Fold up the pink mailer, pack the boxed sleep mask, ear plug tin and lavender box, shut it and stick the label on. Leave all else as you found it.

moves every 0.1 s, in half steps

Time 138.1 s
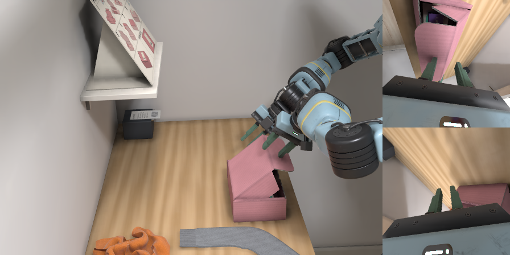C526 R535712647428569495565565461020e626657704 L549691593450580535415447500044e577640497

R454510493536466462500
R446514486530470457500
R438516475518478451500
R436516466510482451500
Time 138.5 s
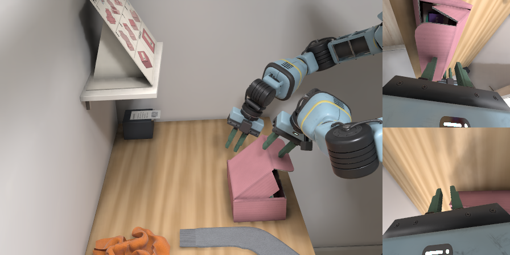C526 R521715643458591499591542492020e607654693 L549691593450580534415447500044e577640497

R446514463505486458500
R455512464503492465500
R460510465503494468500
R474510447503496478500
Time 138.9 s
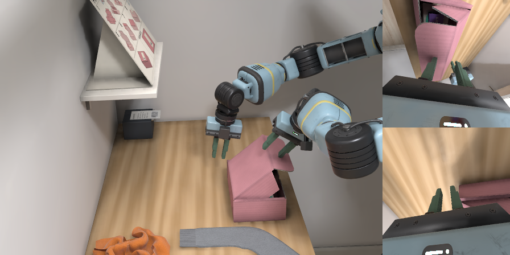C526 R511717634484599499599516499020e589652672 L549691593450580535415447500044e577640497

R491512426503498490500
R505514418
R509510420
R510508431
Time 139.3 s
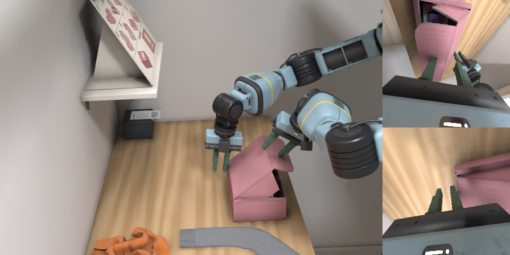C526 R512720616486599500599514500020e584654659 L549691593450580535415447500044e577640497

R508506445
R510504454e494500479
R511502461e495498484
R509500475
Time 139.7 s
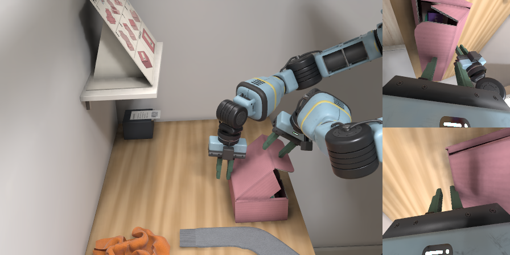C526 R514721608486599501599514500020e583654653 L549691592450580535415447500044e577640497

R504500489
hold
hold
hold
L503512500500498500500
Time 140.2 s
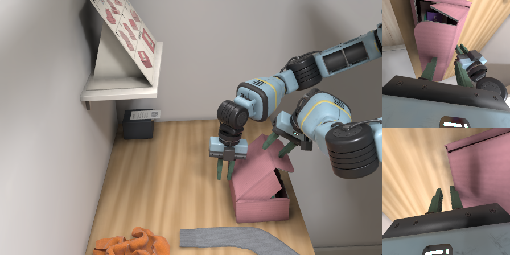C526 R515720606486599500599514500020e583654653 L549691592450580534415447500044e577640497

L506522501500496500500
L506528501500496500500
L501526502
R500502500 L496526501500498500500
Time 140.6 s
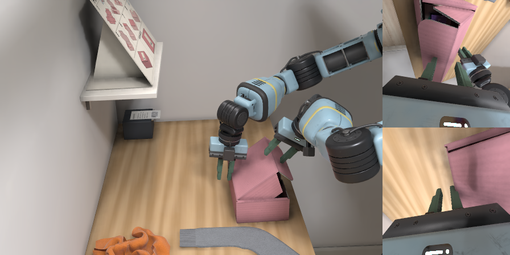C526 R515720606486599500599514500020e583654653 L550696592450580533415447498044e578643498

L490528500
L487528500
L488526501
L493526501
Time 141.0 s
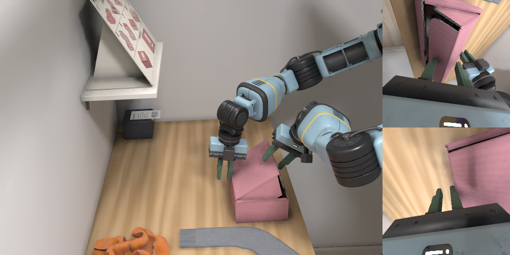C526 R515721606486599500599514500020e583654653 L549701592450580533415448498045e579646498

L500528500e502510503
L503528500
L500530500
L497530500
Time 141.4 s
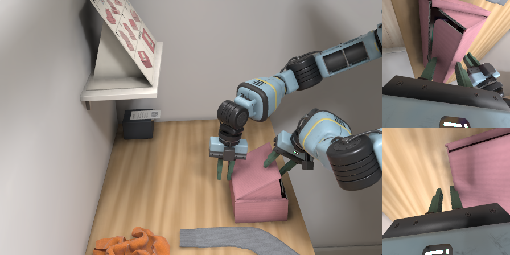C526 R515721606486599500599514500020e583654653 L550706593450580533415447498045e580648499

L497528500
L497520500
hold
hold
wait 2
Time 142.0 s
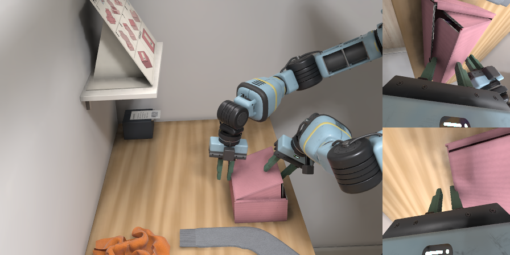C526 R515721606486599500599514500020e583654653 L550709593449580533415447498045e580650499

L498508497500500490503
L504514495500502477500
L506516495500502467500
L509514495499502463500
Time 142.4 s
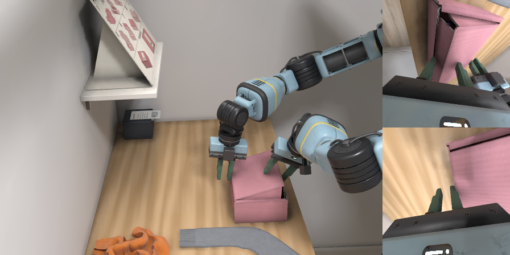C526 R515721606486599500599514500020e583654653 L551711592459585534410457498048e580649499

L508512497499502463500
R498498504 L506510498499500463500
R488490524 L504512499500500464500
R480478549500498500500 L503512500500500467500
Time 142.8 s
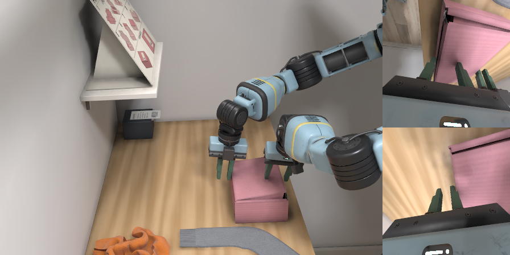C526 R514720608486599500599514500020e583654654 L553713592487593534401486499048e579648500

R482464572 L503514500499500476500e501502514
R489456584 L503514500501500484500e501502512
R495456582 L501516502501500492500e501506507
R500464568 L500516500e502508506
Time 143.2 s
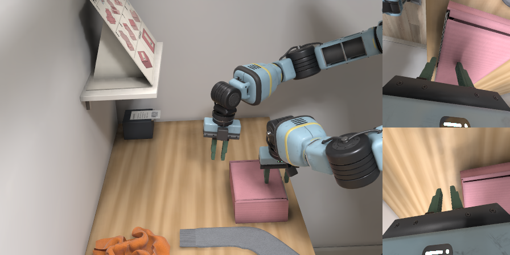C526 R511712623486599500599514501020e584649665 L553715592499594535400499499048e580649502

R499480538 L500510500499500498500e501506504
R497490512
hold
hold
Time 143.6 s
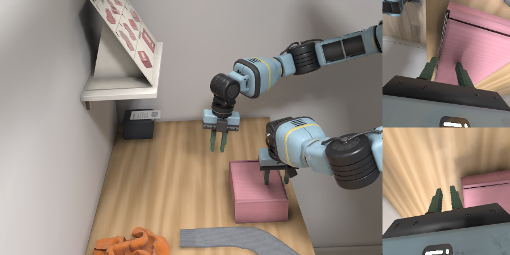C526 R511708630486599500599514501020e585648668 L553717592500594535400500499048e580649502

L502506499
hold
R501500517502502506504 L503492500
R504500548505506516500 L504466499
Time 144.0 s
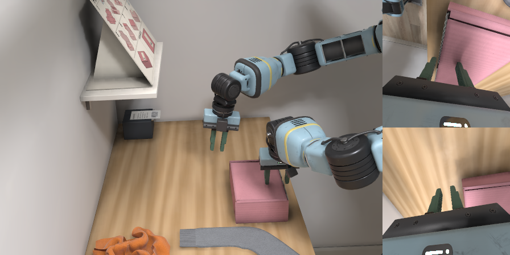C526 R511708633482598502598518500025e586648670 L553715592500594534400500499048e580649502

R508498579508510529500 L504440502
R511494603511512537500 L504432502
R511494613513512540500 L503448500
R511492613512512541500 L502476499
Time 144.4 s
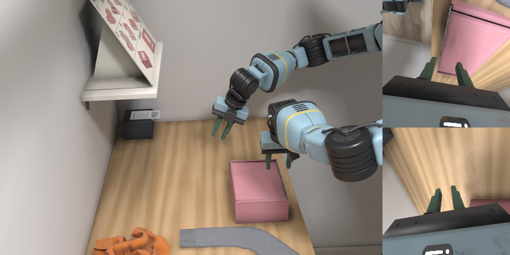C526 R513707652460591511591541495024e599649688 L554703592500594535400500499048e578643500

R511492613512512541500
R513490614512512541500e575488564 L500500500
R514488613513514540500
R515488615515514542500
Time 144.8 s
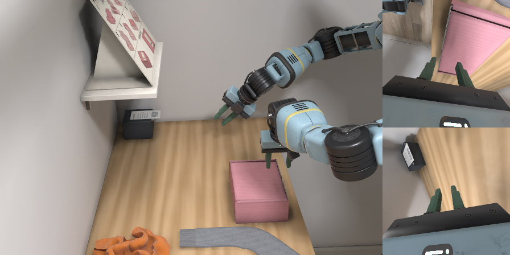C526 R515704677435573523573568492024e615647703 L554703592500594535400500499048e578643500

R515490615515512542500
R515488615513512543500
R515486615513514543500
R516486612515514542500
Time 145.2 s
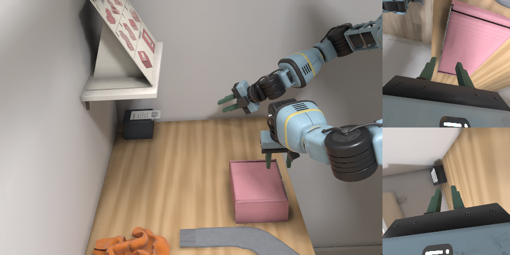C526 R518702702419546537547588493024e629647709 L554703592500594535400500499048e578643500

R514486603512512539500
R513490586509510531500e519504505
R510492555506506521500
R504496522503502510500
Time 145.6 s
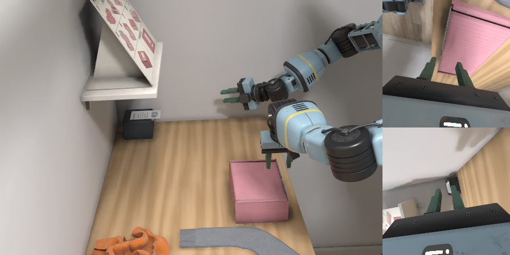C526 R521700721414523545525597497024e634648711 L554703592500594535400500499048e578643500

hold
hold
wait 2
R500500500
L500502503
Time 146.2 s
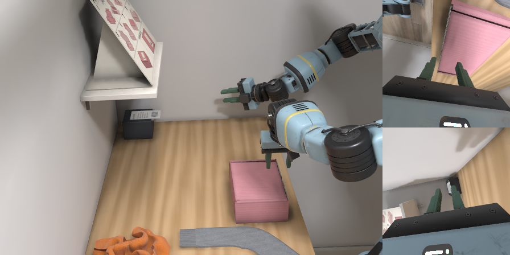C526 R521699721414523545524597497024e634648711 L554703592500594535400500499048e578643500

hold
hold
hold
B504499501
B516498505
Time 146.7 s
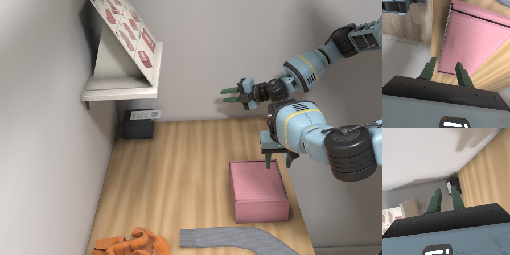C526 R521699721414523545524597497024e633648711 L554703592500594535400500499048e577643501

B531497510
B544496514
B552495516
B555495517
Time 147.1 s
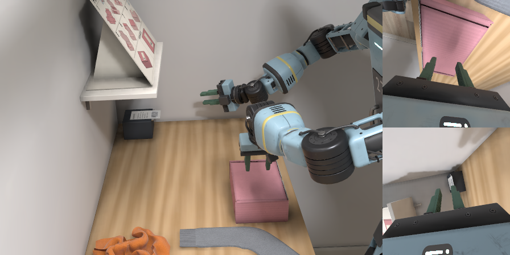C526 R497699717412523542524597498024e610648711 L535703589498594535400500495048e563643499

B550496516
B540497513
B526498509
B510499504
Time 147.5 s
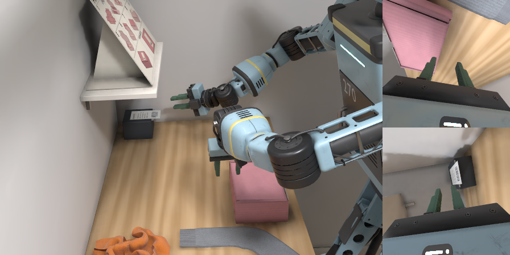C526 R474700712411523538525597499024e586648710 L516703586498594534400501491048e548643496

hold
hold
hold
hold
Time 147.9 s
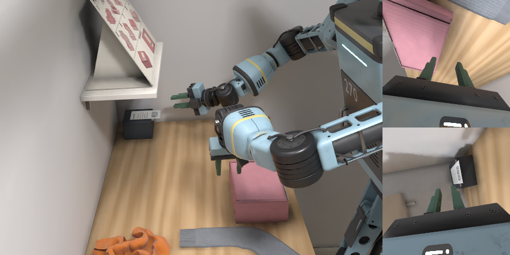C526 R474699712410522538524597499024e587648710 L517703586497594534400500491048e548643496

hold
hold
hold
hold
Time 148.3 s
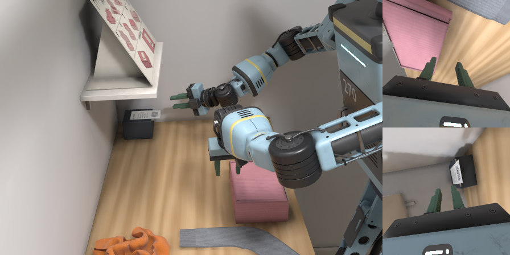C526 R474699712410523538524597499024e586648710 L517703586497594534400500491048e548643496

hold
R489520506501500504500
R479540512500500510500
R474550512500498513500
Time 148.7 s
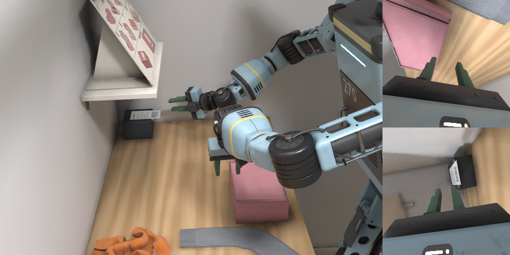C526 R472702713410520538522598500024e584653708 L516703585497594534400500491048e548643496

R473548514501498512500
R473544514501500512500
R473534514500500510500
R471522512
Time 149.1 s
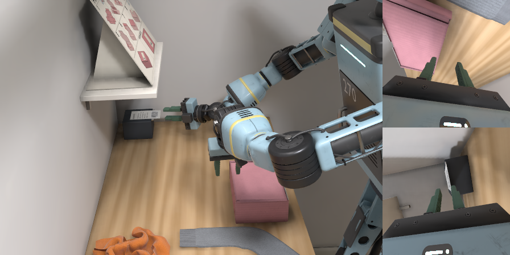C526 R465713716408511537512599500024e579663699 L516703586497594534400500491048e548643496

R470512513500500503500
R471508512
R475506510501500502500
R485504507
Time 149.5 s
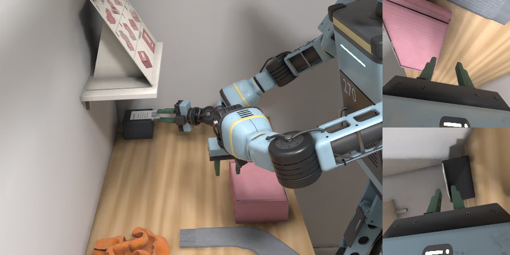C526 R459715718408510537511599500024e572666692 L516703586497594534400500491048e548643496

hold
R500500500
R500498500
hold
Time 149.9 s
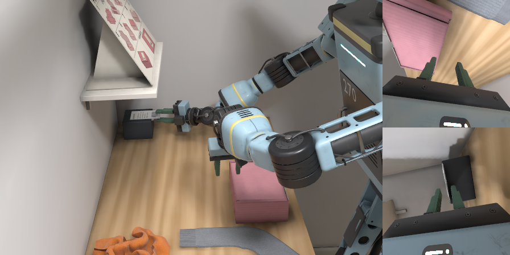C526 R458715719408509537510599500024e572666691 L516703586497594534400500491048e548643496

hold
hold
R500500500500500500476 L500500500500500500472
hold
hold
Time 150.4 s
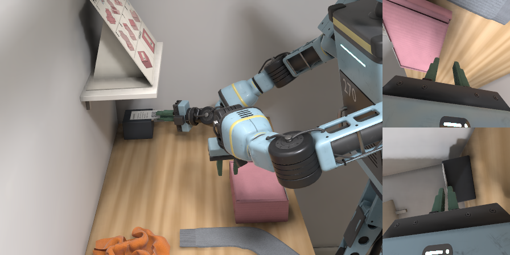C526 R458715719408509537510599500002e572666691 L516703586497594534400500491027e548643496

hold
hold
hold
R500494500
R501484502
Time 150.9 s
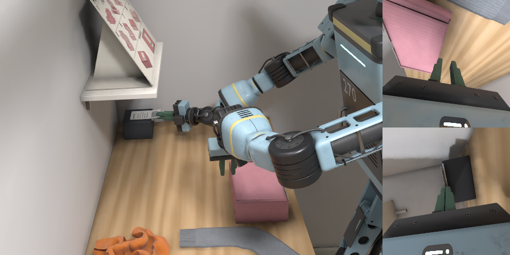C526 R458715719408509537510599500000e572666691 L516703586497594534400500491020e548643496

R504470499
R513460497
R522452486
R530452470
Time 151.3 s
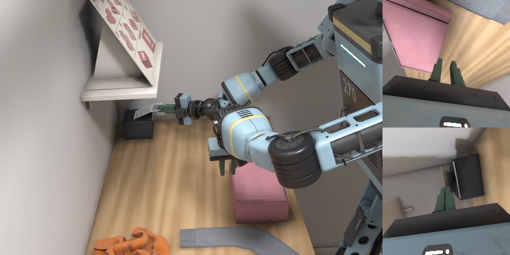C526 R460708718408509537510599500000e577661699 L516703586497594534400500491020e548643496

R538458445500498503500e533468540
R549468419498498504500e530476530
R555476402496498505500e527488519 L495498496499490498500
R556474396498496507500 L487496490496476495500
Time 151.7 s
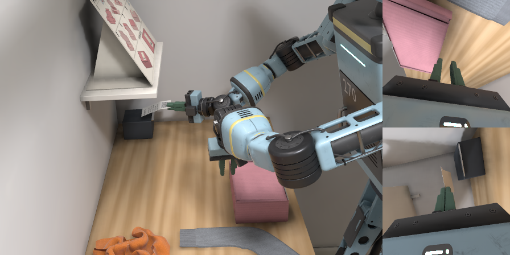C526 R471699701407508536508600499000e584656706 L516703585497594534401501488020e548643496

R555478394498496504500 L481496485494460492500
R554476393496496505500 L474494480494448492500
R552478391498496507500 L471494479494444489500
R550480391499496506500e496524485 L472494476494442489500
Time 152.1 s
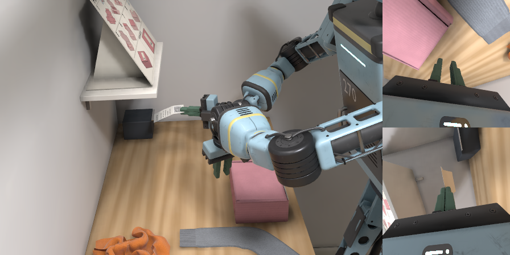C526 R482695681406506533505600497000e587658706 L512702582492595529409505459020e547642496

R547480390498496504500e491528479 L473492478493442491500
R544482387500494503500e488538471 L472494476491442489500
R540486385501494502500e486546463 L473494478491442489500
R537490385501494502500e482550453 L473494478494442489500
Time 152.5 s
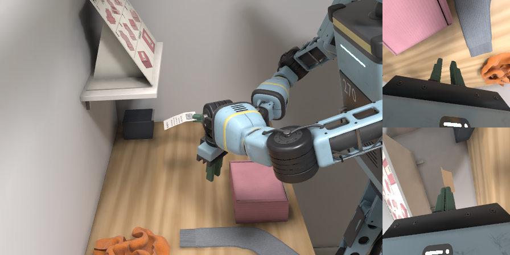C526 R494691654405504530504600497000e585666700 L505701576490598518441509420020e546641498

R533490383501492502500e478550446 L470488478493442491500
R529496381501490502500e478552439 L474496477491442489500
R527498381503490500500e477552432 L476494478493442491500
R525498379504490499500e477550424 L474492477493442491500
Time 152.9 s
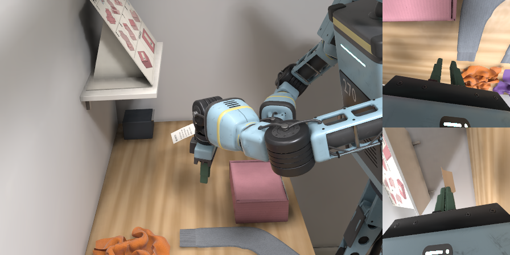C526 R501689628403503523503600499000e581677687 L499699571492599509482507402020e546639502

R525500379504490499500e479546420 L474494477494442489500
R528504380504490499500e481542416 L476494478494442489500
R532506382504490499500e485538415 L477492480493448491500
R537510385506488501500e492536415 L482494483494458492500
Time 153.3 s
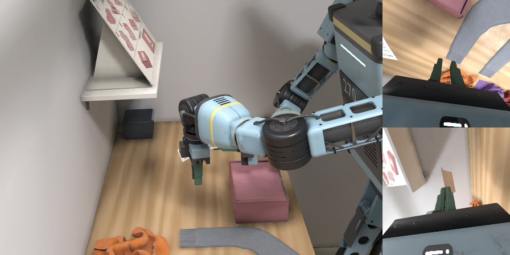C526 R508690601401504516504600502000e577687668 L494697566498600502525502403020e545637506

R542516387507488499500e498530416 L489496489496472495500
R542522387508488497500e502526415 L496498495499488498500
R532526397504486489500e502518428 L500498500
R515532412498482478500 L500502500500500500500
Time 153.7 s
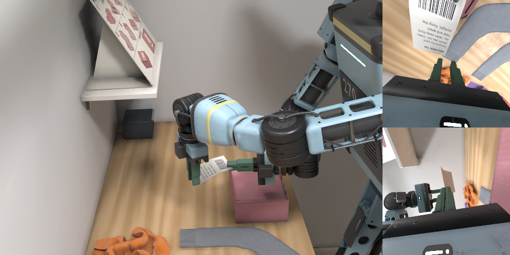C526 R516694580400505509505600507000e577692650 L492696565500600500537500407020e544637508

R505526441495486481500
R500512474497492490500
hold
hold
